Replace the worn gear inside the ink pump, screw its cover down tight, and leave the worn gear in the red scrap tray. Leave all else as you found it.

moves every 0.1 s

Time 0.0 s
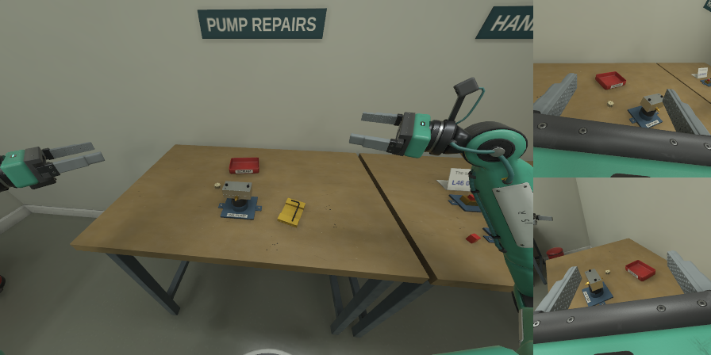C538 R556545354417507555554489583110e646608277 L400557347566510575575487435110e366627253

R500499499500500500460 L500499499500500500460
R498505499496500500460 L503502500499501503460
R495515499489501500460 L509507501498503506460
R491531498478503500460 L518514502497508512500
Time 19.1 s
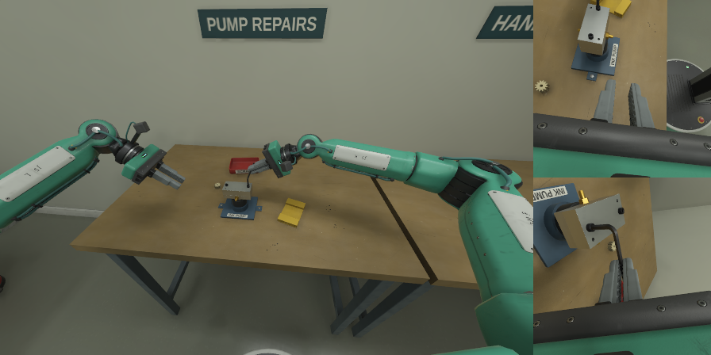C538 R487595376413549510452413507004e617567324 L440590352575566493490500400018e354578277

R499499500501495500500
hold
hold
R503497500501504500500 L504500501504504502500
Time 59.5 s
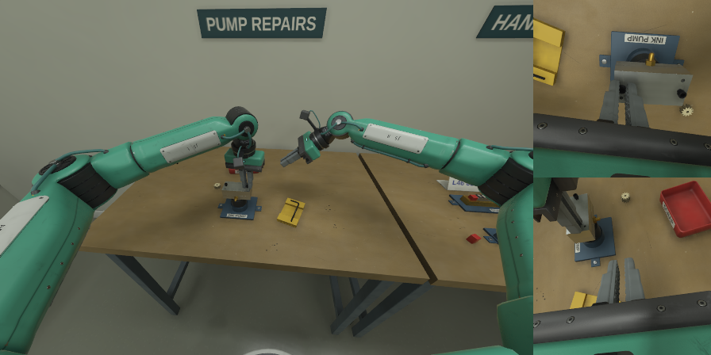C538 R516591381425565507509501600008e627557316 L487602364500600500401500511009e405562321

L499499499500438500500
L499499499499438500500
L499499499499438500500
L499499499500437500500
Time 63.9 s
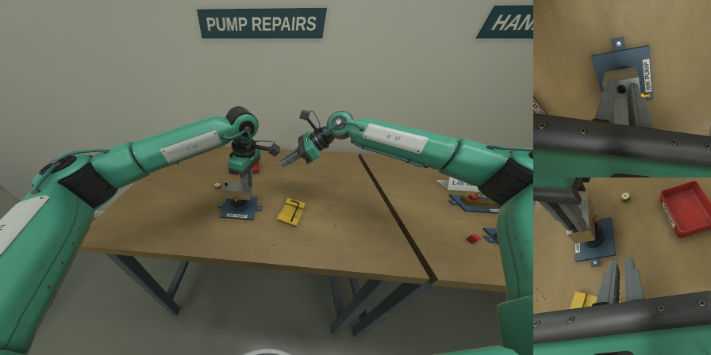C538 R516590381425565507509500600008e627557316 L487602364500600500447500415015e405562321

L499499499501563500500
L499500498500563500500
L499499499500562500500
L500499499500562500500
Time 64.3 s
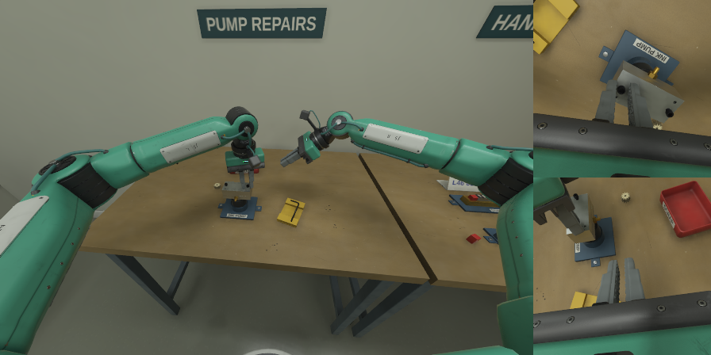C538 R516590381425565507509500600008e627557316 L487602364500600500401500489015e405562321

L500499499501559500500
L499499498500538500500
L499499499500515500500
L499499499
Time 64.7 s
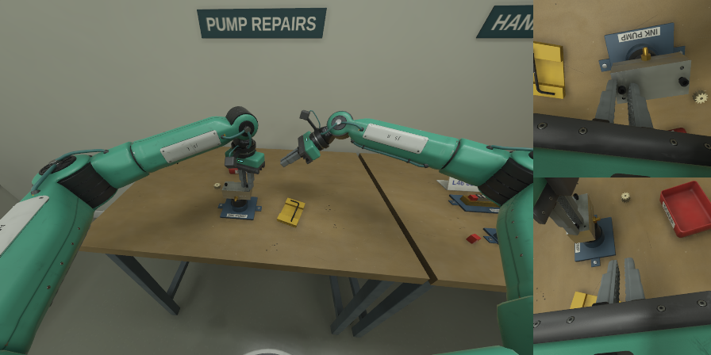C538 R516590381425565507509500600008e627557316 L487602364500600500410500544015e405562321

hold
L499499499500495500485
L499499499500475500500
L499500499500452500500
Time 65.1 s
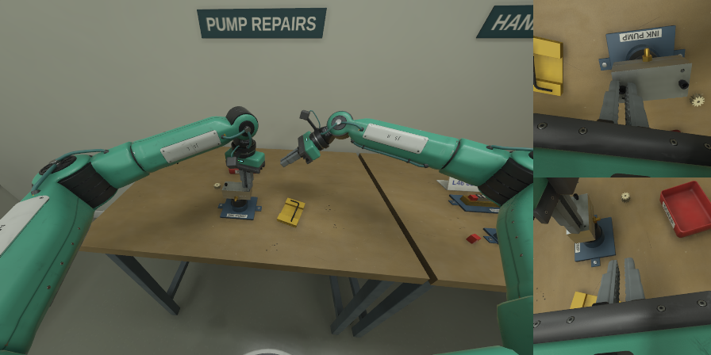C538 R516590381425565507509500600008e627557316 L487602364500600500405500531009e405562321

L499499499500440500500
L499499499500438500500
L499499499500437500500
L499499499500438500500
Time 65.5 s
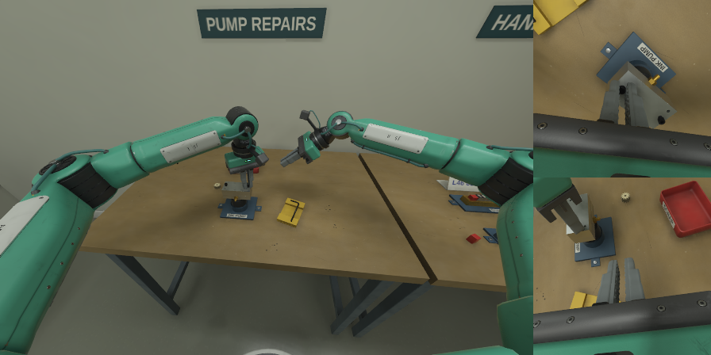C538 R516590381425565507509500600008e627557316 L487602364500600500415500447009e405562321

L499499499499438500500
L499499499499438500500
L499499499500437500500
L499499499500437500500
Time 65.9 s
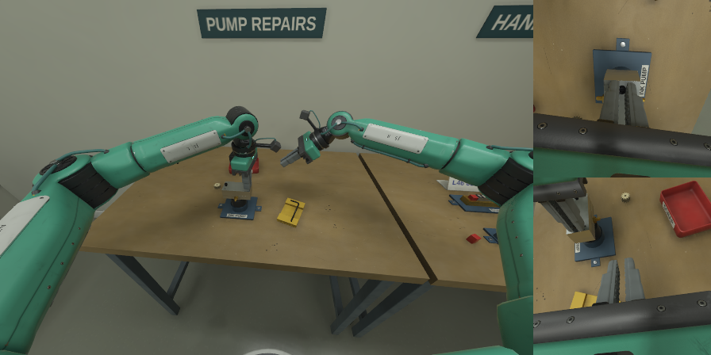C538 R516591381425565507509501600008e627557316 L487602364500600500489500401009e405562321

L499499499500438500500
L499499498500438500500
L499499498500438500500
L499499498499437500500
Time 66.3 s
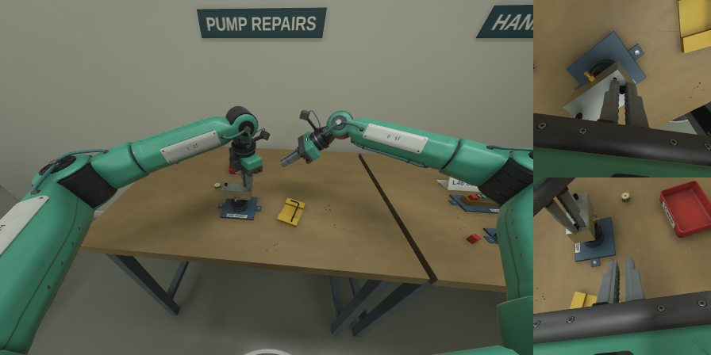C538 R516591381425565507509501600008e627557316 L487602364500600500570500429009e405562321

L499499498499438500500
L499499498499438500500
L499499498499438500500
L499499498499437500500
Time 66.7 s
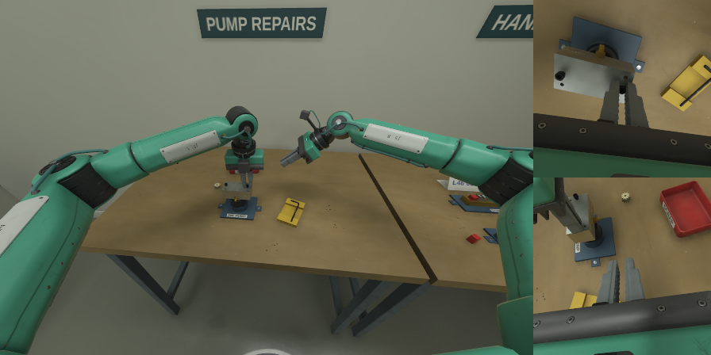C538 R516590381425565507509501600008e627557316 L487602364500600500599500511009e405562321

L499499498499437500500
L499499498499437500500
L499499498499438500500
L499499498499438500500
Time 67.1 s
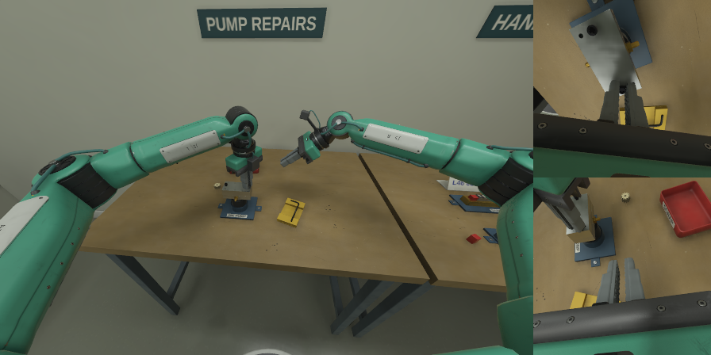C538 R516590381425565507509500600008e627557316 L487602364500600500553500585009e405562321

L500499498499438500500
L500499498499442500500
L500499498500463500500
L500499499500485500500
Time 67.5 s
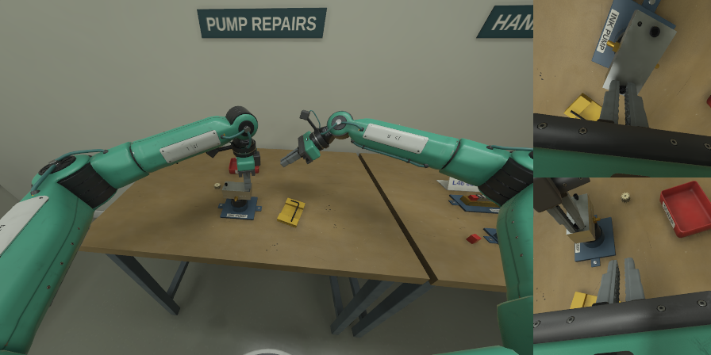C538 R516590381425565507509500600008e628557316 L487602364500600500481500598009e405562321

hold
hold
L499499499500525500510
L499499499500550500507
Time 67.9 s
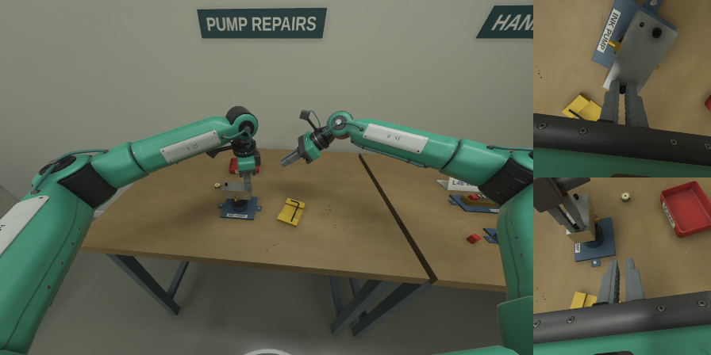C538 R516590381425565507509500600008e628557316 L487602364500600500490500599015e405562321

L500499499500562500500
L500499498501563500500
L499500498501563500500
L498500499501562500500
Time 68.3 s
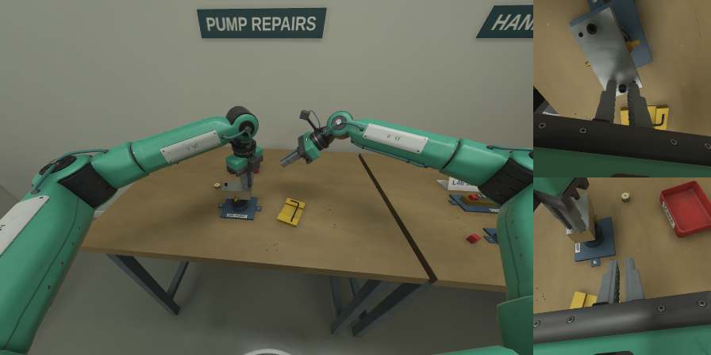C538 R516590381425565507509500600008e627557316 L487602364500600500572500570016e405562321

L499499500500562500500
L499499499500562500500
L500499499500562499500
L499499499501562499500
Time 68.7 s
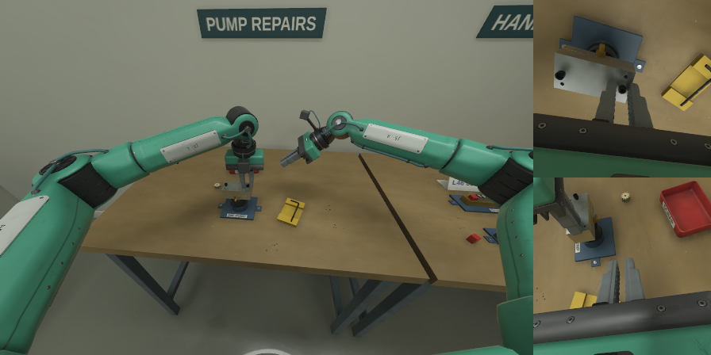C538 R516591381425565507509500600008e627557316 L487602364500600499599500488016e405562321

L499499499501563500500
L499499498501563500500
L500499499500562500500
L499499499500562500500
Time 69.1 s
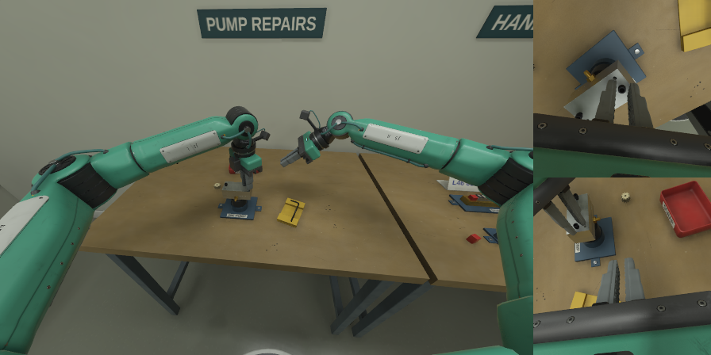C538 R516590381425565507509500600008e627557316 L487602364500600500552500415016e405562321

L499500499501562500500
L499500499501563499500
L499499499500563500500
L499499499500562500500
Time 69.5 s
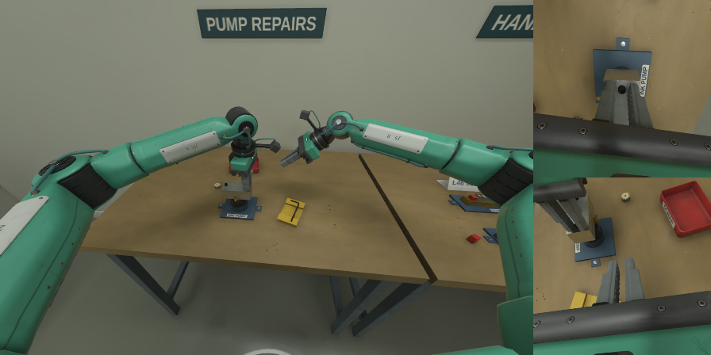C538 R516590381425565507509500600008e628557316 L487602364500600500466500406016e405562321

L500499499501562500500
L500499499501562500500
L499499499500563500500
L499499498500562500500
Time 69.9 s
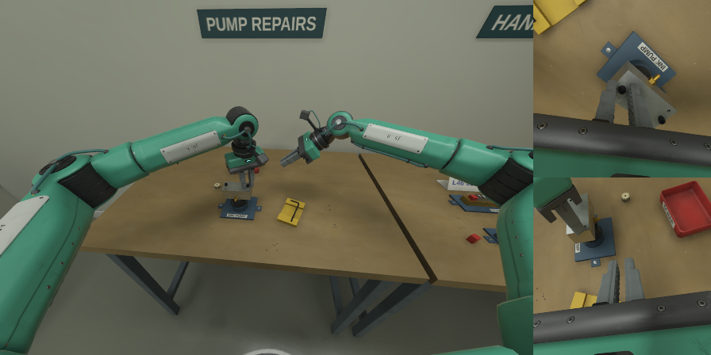C538 R516590381425565507509500600008e627557316 L487602364500600500405500468016e405562321

L499500498500562500500
L499499499501558500500
L499499499500538500500
L500499499500515500500
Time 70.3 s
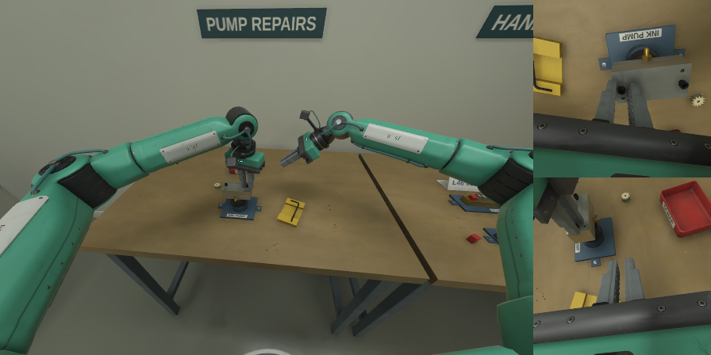C538 R516590381425565507509500600008e627557316 L487602364500600500409500542016e405562321

hold
hold
L499499499500475500485
L499498499500450500500
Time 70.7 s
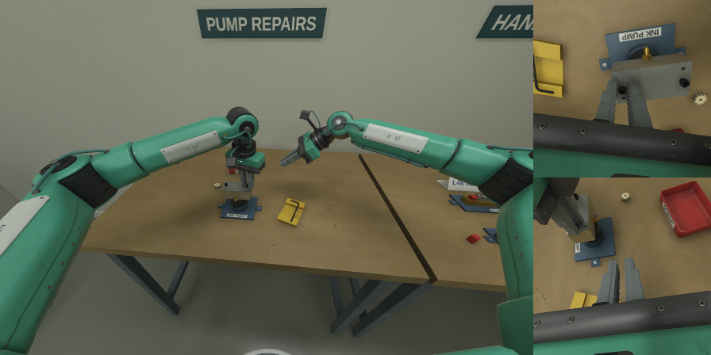C538 R516590381425565507509500600008e627557316 L487602364500600500406500533009e405562321

L499498499500438500500
L499498499500438500500
L499498499500438500500
L499498499500438500500
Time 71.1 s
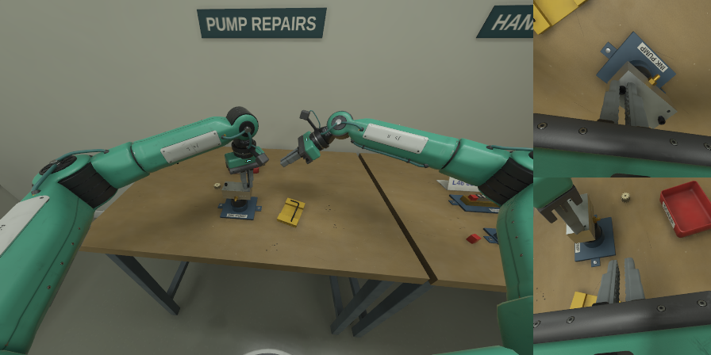C538 R516590381425565507509501600008e627557316 L487602364500600500415500447008e405562321

L499498499500438499500
L499498499500438499500
L499498499499437500500
L499498499499437500500
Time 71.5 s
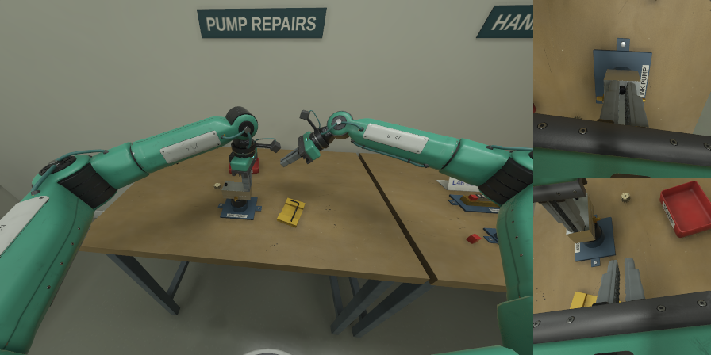C538 R516590381425565507509500600008e627557316 L487602364500600500488500401008e405562321

L499498499500438500500
L499498499500438500500
L499498499500437500500
L499498499500438500500
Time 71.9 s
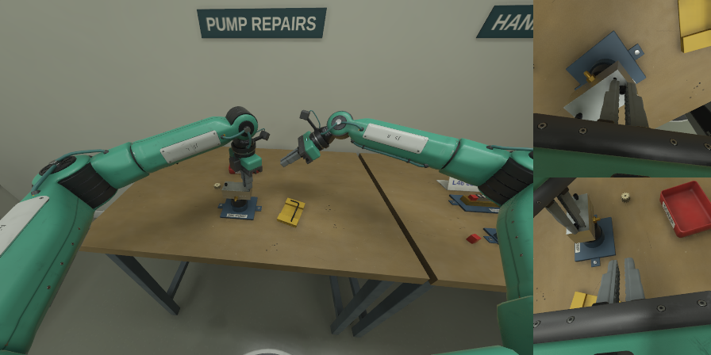C538 R516590381425565507509500600008e627557316 L487602364500600500571500429008e405562321

L499498499499438500500
L499498499499438500500
L499498498499437500500
L499498498500438500500
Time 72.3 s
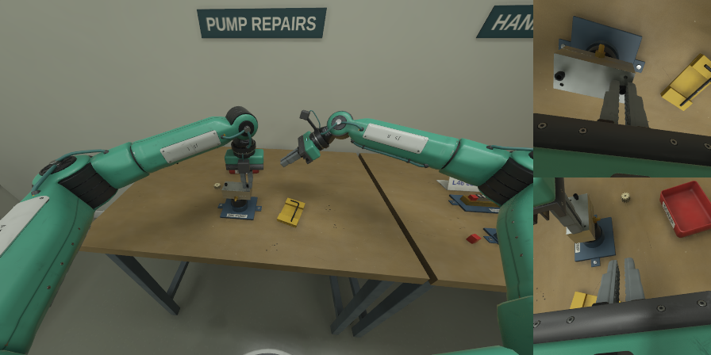C538 R516590381425565507509501600008e627557316 L487602364500600500599500511008e405562321

L499498498500438500500
L499498499499437500500
L499498499499437500500
L499498499499438500500
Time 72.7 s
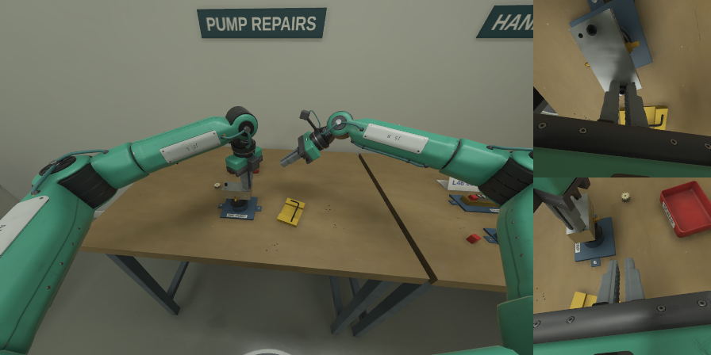C538 R516590381425565507509500600008e627557316 L487602364500600500554500584008e405563321

L499498499499438500500e500497500
L499498499499441500500
L499498499500462500500
hold
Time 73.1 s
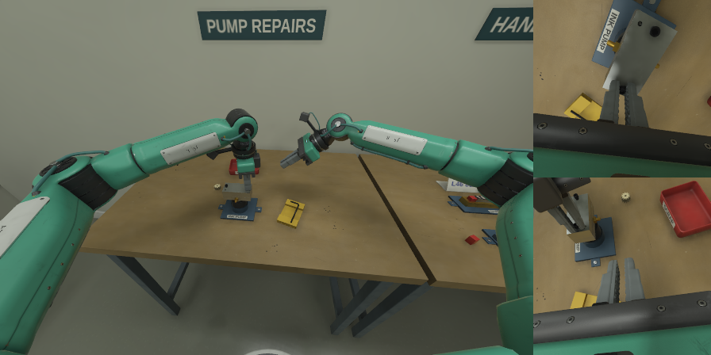C538 R516592381425565507509501600008e627557316 L487603364500600500480500598008e405563321

hold
hold
L499498499500525500510
L499498499500550500507
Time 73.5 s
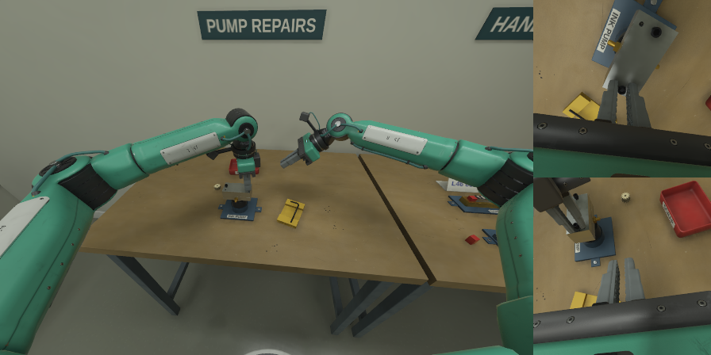C538 R516592381425565507509501600008e628557316 L487603364500600500491500600018e405563321

L499499498501561500500
L499500498501562500500
L499500499501562500500
L500499499501562500500
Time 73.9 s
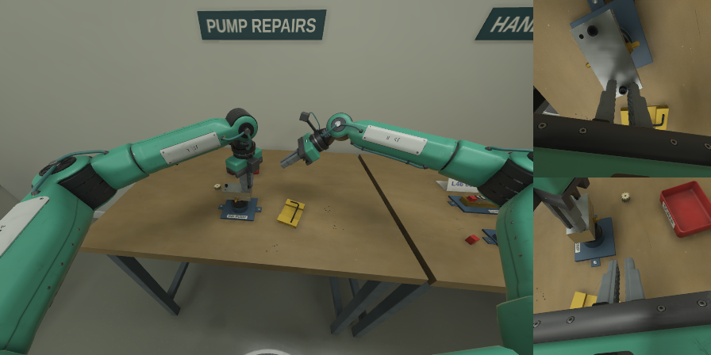C538 R516592381425565507509500600008e628557316 L487603364500600500571500570015e405563321

L500499499501562500500
L499499499501563500500
L499499499500563500500
L499499499500562500500
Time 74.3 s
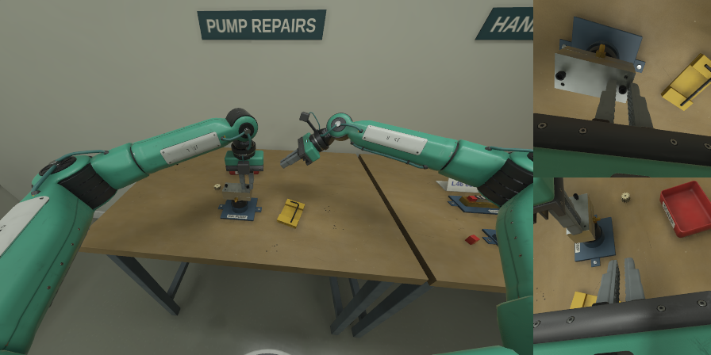C538 R516592381425565507509500600008e628557316 L487603364500600500599500488015e405563321

L500500499501562500500
L499500499501563499500
L499499498500563500500
L499499499500562500500
